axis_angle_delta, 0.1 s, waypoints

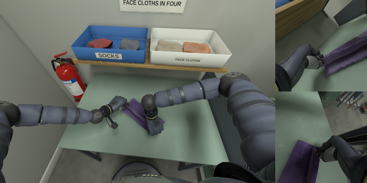R 355 -119 855, 24 14 -96, -84 -47 -28, 0, tips 16 40 124, 22 52 126, 5 48 125, -13 47 122, -27 48 109. L 513 29 858, 35 -36 -87, -61 62 -50, 0, tips 18 -44 124, 23 -55 127, 3 -47 126, -12 -47 122, -27 -49 109. Base. Head -6 52. Camera 125 -7 1489, 62 -6 -78, -10 -100 0

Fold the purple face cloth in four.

right position: -0.7 0.0 -0.5; rotation: -0.28 0.34 0.90 4.0; gripper: 0.1; thumb: 0.5 3.7 -2.1; index: -0.3 -2.3 -1.1; middle: 0.0 -1.1 -0.6; ring: 0.0 0.0 0.0; little: 0.0 0.0 0.0
left position: -0.7 0.3 -0.7; rotation: 0.50 -0.03 -0.87 0.4; thumb: 0.2 -3.6 -2.1; index: -0.4 2.4 -1.1; middle: 0.3 1.1 -0.7; ring: 0.0 -0.1 0.0; little: 0.0 -0.1 0.0
base: 0.0 0.0 0.0
head: -0.1 -0.1
